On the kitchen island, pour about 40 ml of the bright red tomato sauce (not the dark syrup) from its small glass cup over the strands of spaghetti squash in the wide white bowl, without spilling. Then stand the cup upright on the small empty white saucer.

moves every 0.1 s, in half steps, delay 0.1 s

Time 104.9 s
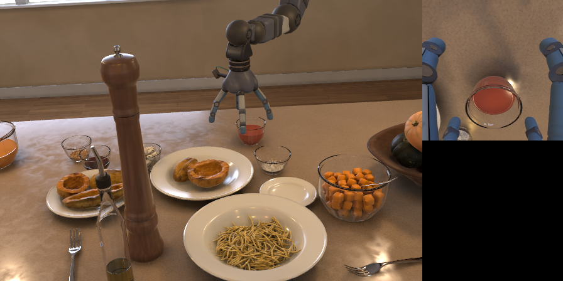C527 R512646567500600500600500501150t500414647i586500647m500586647r414500647e551588621

hold
R501500499
R504500496500498500500
R509500492500492500500t500501500i499500500m500499500r501500500
R516502487500488500500t500510503i486500504m500486504r514500504
R520504483500484500500t500501500i499500500m500499500r501500500
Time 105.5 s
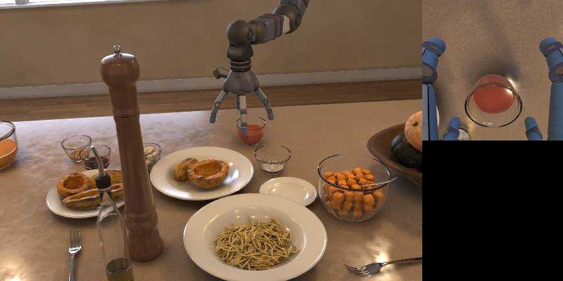C527 R513646566500600500600500503150t500414647i585500647m500585647r415500647e552588620

R523506483500484500500t500503499i498500499m500498499r502500499
R519510485500484500500i501500498m500501498r499500498
R517514486500486500500t500503499i498500499m500498499r502500499
R514516489500488500500t500504500i497500499m500497499r503500499
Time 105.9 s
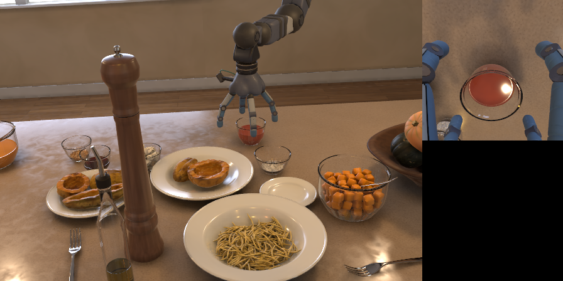C527 R517647563500600500599500515145t500419647i580500647m500580647r420500647e554587619

R511518492500490500500t500505500i496500499m500496499r504500499
R507518496500492500500i496500500m500496500r504500500
R503516497t500503500i495500500m500495500r505500500
R501512499t500505500i493500500m500493500r507500500
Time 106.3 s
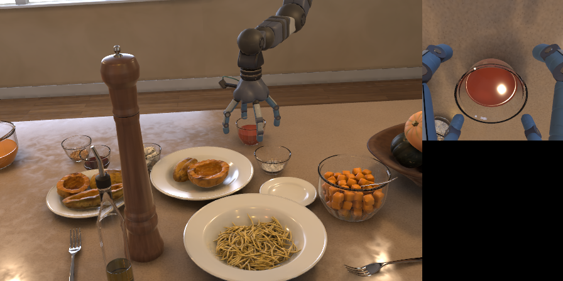C527 R519651561500600500597500522135t500425647i576500646m500576646r424500646e555587618

R501508499t500508500i495500500m500495500r505500500
Rt500508500i495500500m500495500r505500500
R500502500t500501500i495500500m500495500r505500500
Rt500499500
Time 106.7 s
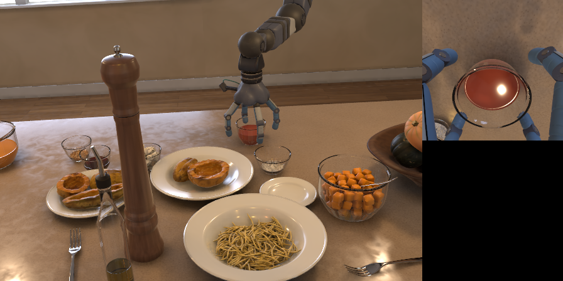C527 R520653561500600500597500523121t500432647i569500647m500569647r431500647e555587618

Rt500501500
Rt500503500
Rt500504501i491500501m500491501r509500501
Rt500500499i498500500m500498500r502500500
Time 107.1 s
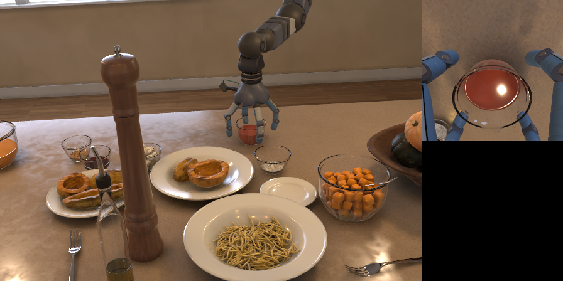C527 R520653561500600500597500523117t500433647i566500646m500566646r434500646e555587618

Rt500503500i496500500m500496500r504500500
Rt500504500i496500500m500496500r504500500
hold
Rt500504500i495500500m500495500r505500500
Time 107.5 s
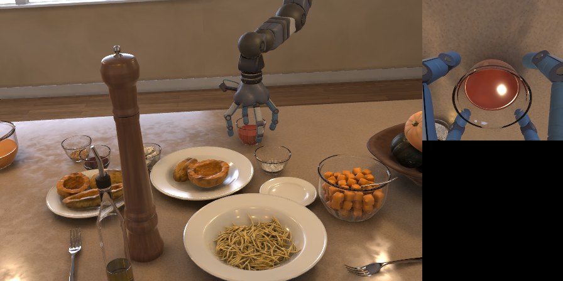C527 R520653561500600500597500523108t500437647i560500647m500560647r439500647e555587618

Rt500504500i496500500m500496500r504500500
Rt500504500i496500500m500496500r504500500
Rt500503500i495500500m500495500r505500500
Rt500503500i495500500m500495500r505500500
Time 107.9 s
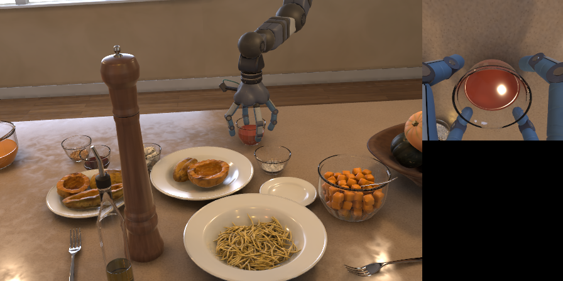C527 R520653561500600500597500523098t500442647i555500647m500555647r445500647e555587618

Rt500504500i495500500m500495500r505500500
Rt500504500i495500500m500495500r505500500
Rt500504500i495500500m500495500r505500500
Rt500505500i495500500m500495500r505500500
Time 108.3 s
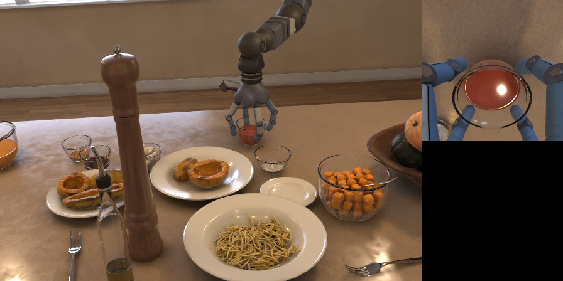C527 R520653561500600500597500523090t500445647i551500647m500551647r449500647e555587618

Rt500505500i499500500m500495500r505500500
Rt500505500m500495500r505500500
Rt500505500m500494500r501500500
Rt500500499m500494500
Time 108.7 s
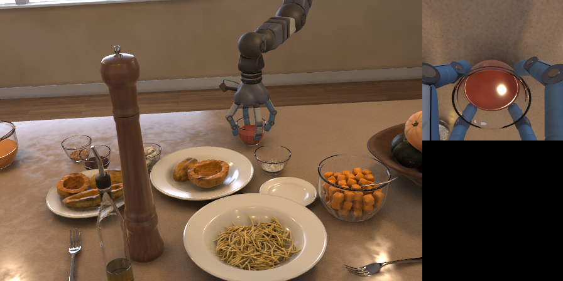C527 R520653561500600500597500523077t500451647i548500647m500544647r455500647e555587618

Rt500506499i491500498m500492498r509500498
Rt500513497i481500496m500483495r519500495
Rt500520496i473500493m500476492r527500492
hold
Rt500518496i475500494r525500493
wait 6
R499488499
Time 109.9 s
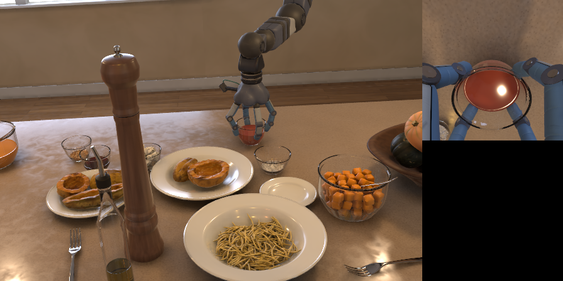C527 R520653561500600500597500523073t500453646i546500646m500542646r457500646e555587618

R497476497
R494454491
R490432484
R486420474
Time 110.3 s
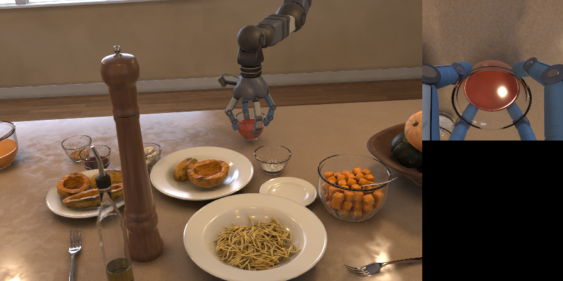C527 R519646560500600500597500523073t500453646i546500646m500542646r457500646e554586617

R485424473
R487444479
R490466487
R496484493i475499494r525498493
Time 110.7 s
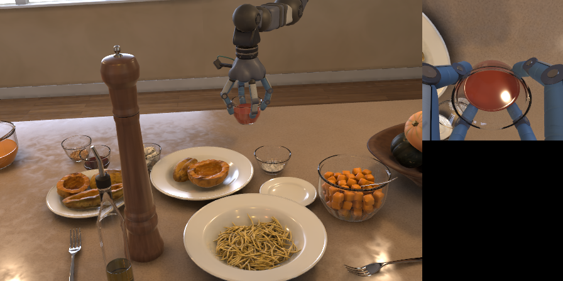C527 R516633555500600500597500523073t500453646i546500646m500542646r457500646e551579612

hold
hold
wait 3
R499500501
R500502500
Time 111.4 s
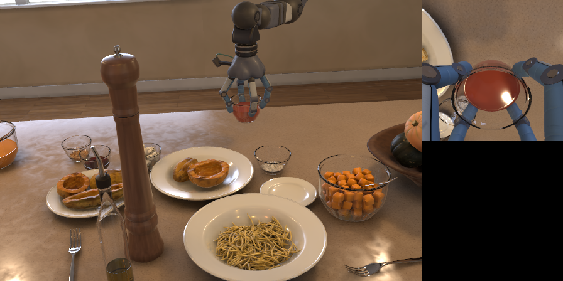C527 R516632554500600500597500523073t500453646i546500646m500542646r457500646e551577611

hold
hold
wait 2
Ri476498494m499476493 B504496503
B511489507
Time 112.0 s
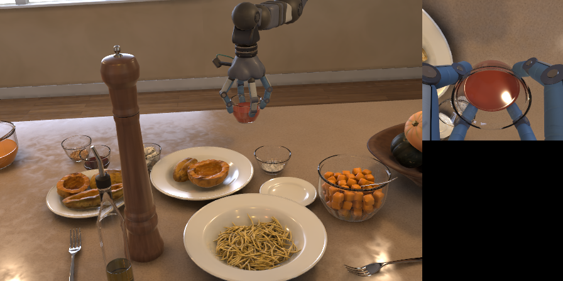C527 R516632554500600500597500523073t500453646i546500646m500542646r457500646e551578611

R497496497 B519482513
B527475518
B534468523
B540462527
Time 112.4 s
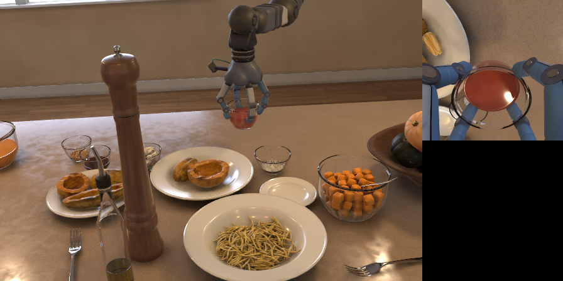C527 R513632542500600500596500527073t500453646i546500646m500542646r457500646e546578602

B544459530
B548456532
B550454533
B550454533
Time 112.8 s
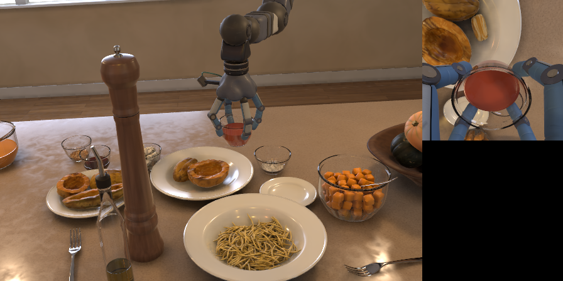C527 R507632516500600500594500535073t500453646i546500646m500542646r457500646e535578580

B549455533
B547457532
B543460529
B538464526
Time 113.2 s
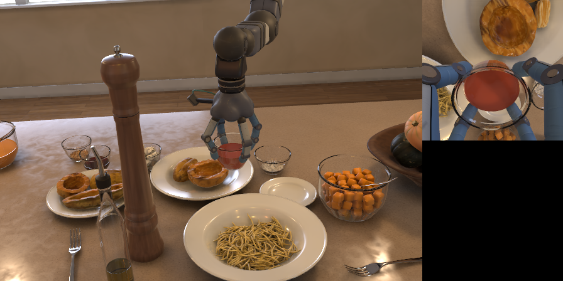C527 R503632488500600500590500544073t500453646i546500646m500542646r457500646e525578554

B532470522
B526476517
B518483512
B510490507
